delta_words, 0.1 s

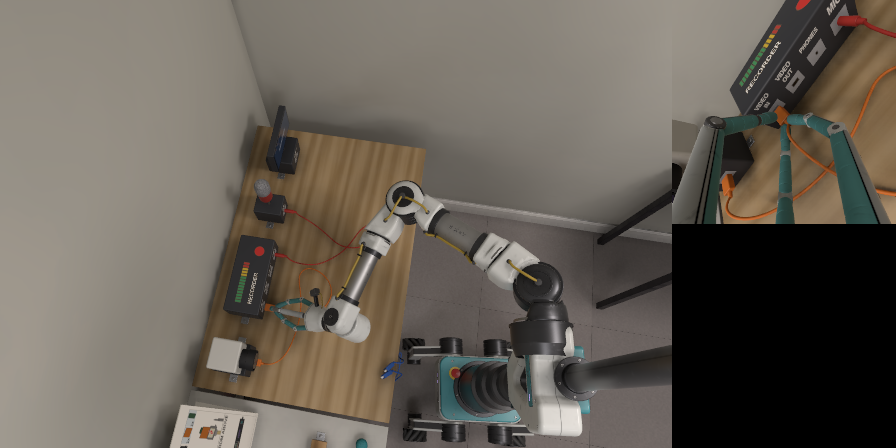R -236 1567 262, -79 56 25, 58 82 1, 13, tips 0 -17 200, 8 7 203, -7 7 203. Camera 1619, -3 95 32, 100 4 0

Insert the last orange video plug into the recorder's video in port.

R left 6 up 1 away 3 tipaway 0 close 13i490493497m510494497
